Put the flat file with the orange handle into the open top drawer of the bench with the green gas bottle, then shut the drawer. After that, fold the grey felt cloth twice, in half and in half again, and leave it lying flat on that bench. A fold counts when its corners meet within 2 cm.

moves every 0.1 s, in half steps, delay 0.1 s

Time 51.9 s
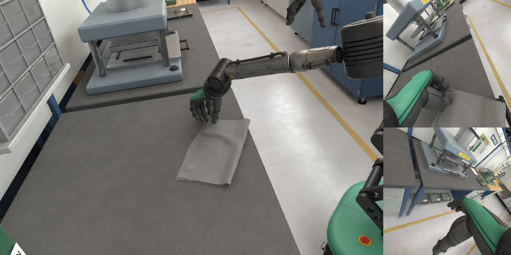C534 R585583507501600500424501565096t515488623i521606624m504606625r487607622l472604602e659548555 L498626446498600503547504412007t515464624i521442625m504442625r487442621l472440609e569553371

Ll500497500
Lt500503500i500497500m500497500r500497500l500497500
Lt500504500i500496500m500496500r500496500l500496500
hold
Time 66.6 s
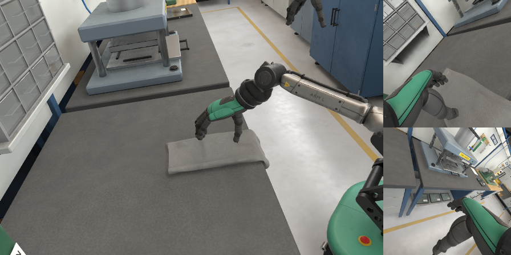C534 R585583507501600500424501565096t515488623i521606624m504606625r487607622l472604602e660548555 L505617412481598502594519470068t515492625i521410626m504409625r488407622l472405607e605592352

L551498513506484532500t500496500i500503500m500505500r500509500l500509502
L551500515506484532500i500504500m500504500l500507501e579550511
L551502515504484532500t500498500i500501500m500501500e581550519
L551502513504484532500t500492499i500506499m500503499r500501500e586552532
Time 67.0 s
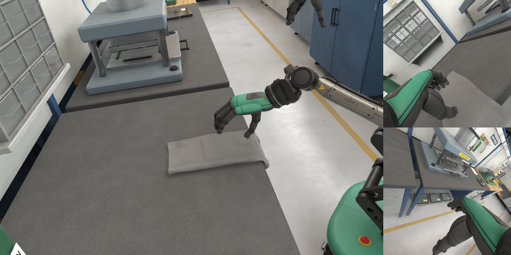C534 R585583507501600500424501565096t515488623i521606624m504606625r487607622l472604602e659548555 L514616414461592503590539481058t515489625i521416626m504416626r488417622l473415610e618600353

L551502513506484534500t500501500i500500499m500501500e593554544
L551504513506484534500t500494500i500504500m500503500
L549510511504484532500t500503500i500499500m499500500
L548518507504484532500e607536575
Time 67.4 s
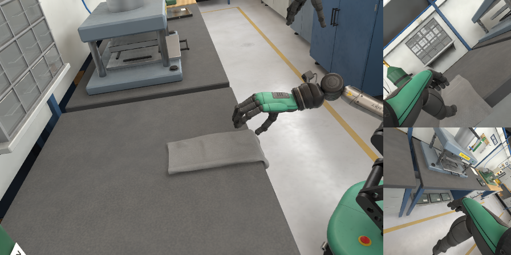C534 R585583507501600500424501565096t515488623i521606624m504606625r487607622l472604602e659548555 L523616416440580500580560493051t515486625i521419625m504419625r488418622l473416609e637611362

L546528503504484532500m500499500e605520575
L538538501502486526500e588508566
L528548502503490520500e561502552
L514556501e527500522
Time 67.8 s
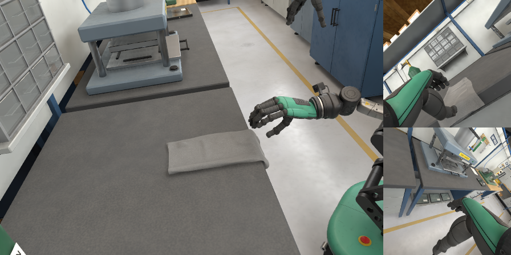C534 R585583507501600500424501565096t515488623i521606624m504606625r487607622l472604602e659548555 L532620417424565495565576503054t515488624i521419625m504419625r488418622l473416609e658617377

L504558500e500498494
L496546500e482496475
L496534500e478494470
L498518498e483494479
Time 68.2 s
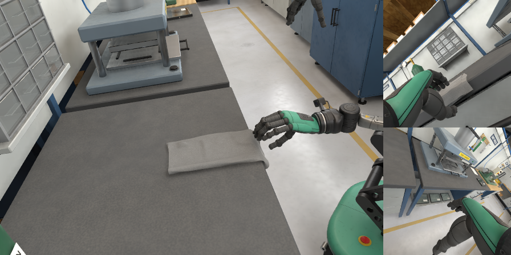C534 R585583507501600500424501565096t515488623i521606624m504606625r487607622l472604602e659548555 L533631418421562494561579505054t515488624i521419625m504419625r488418622l473416609e660616378

L500506498
hold
hold
L488502499497500508500e483502489
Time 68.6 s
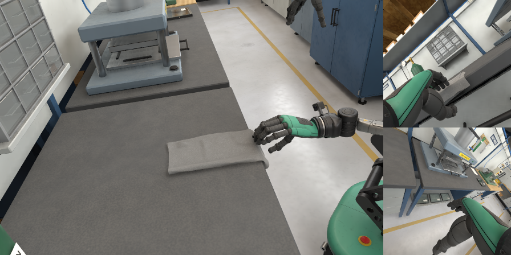C534 R585583507501600500424501565096t515488623i521606624m504606625r487607622l472604602e660548555 L533634417422562494561579505054t515488624i521419625m504419625r488418622l473416609e658615375

L476504498497500516500e461504477
L470502498497500520500e450502475
L470500498499500518500t500498500i500502500m500502500r500502500l500502500e457504483
L478500499499500512500t500495500i500503500m500501500
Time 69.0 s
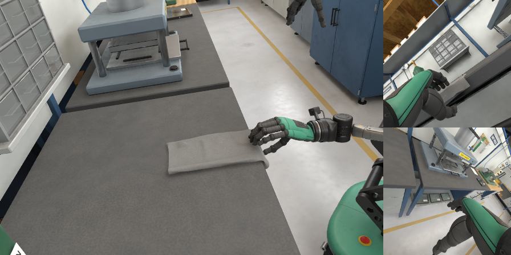C534 R585583507501600500424501565096t515488623i521606624m504606625r487607622l472604602e659548555 L529634417416554493554584504054t515488624i521419625m504419625r488418622l473416609e652616372

L486502499t500498500m500502500r500502500l500501500
L494496500t500498500m500501500r500503500l500503500
L500494500t500493499i500504500m500503500r500506500l500505500
L510490501t500496500i500504500m500505500r500505500l500503500
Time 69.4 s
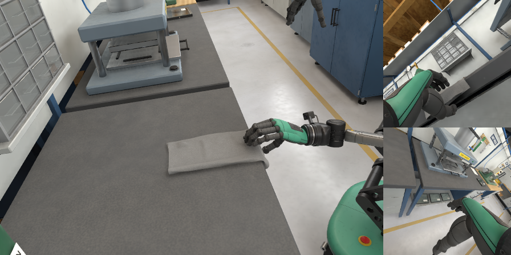C534 R585583507501600500424501565096t515488623i521606624m504606625r487607622l472604602e659548555 L526634417414550493550587504049t515485624i521422625m504421625r488420622l473419609e647617371

L516488501t500496500i500504500m500505500r500505500l500504500
L518486501t500497500i500504500m500505500r500504500l500504500
L516484501t500498500i500501500m500501500r500504500l500505500
L512484501t500492499i500504500m500502500r500504500l500505500
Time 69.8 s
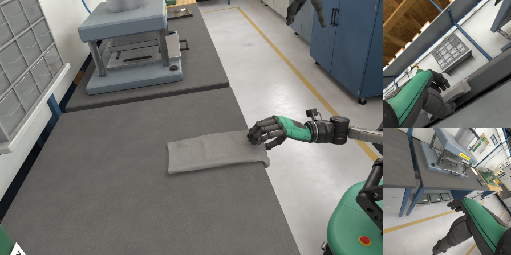C534 R585583507501600500424501565096t515488623i521606624m504606625r487607622l472604602e659548555 L528631417414550493550587504038t515479624i521427625m504426625r488427622l473424609e650616371

L508484501t500497500m500505500r500505500l500503500
L506484500t500497500i500504500l500504500
L504488500t499498501i500504501m500505500r500505500l500505500
Li500504500m500505500l500505500
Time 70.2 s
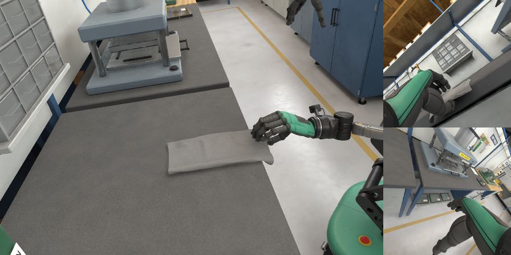C534 R585583507501600500424501565096t515488623i521606624m504606625r487607622l472604602e659548555 L530628417414550493550587504028t515474624i521431625m504432625r488433622l472430610e652615370

L502500500t500496500i500505500m500505500r500505500l500506500
Lt500495500i500506500m500505500
L504502500t500495500m500505500r500505500l500505500
L504502500t500496500i500505500m500505500
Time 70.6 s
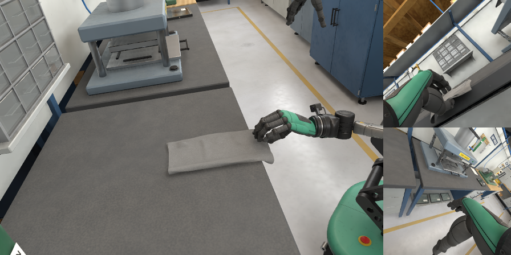C534 R585583507501600500424501565096t515488623i521606624m504606625r487607622l472604602e659548555 L531628417414550493550587504019t515470624i521436626m504437625r488438622l472437610e652615370

L504502500t500495500i500506500m500505500r500506500l500505500
L504504500t500495500i500506500m500505500r500506500l500506500
Lt500495500i500506500m500505500r500506499l500506500
L502502500t500495500i500506500m500505500r500506499l500506500
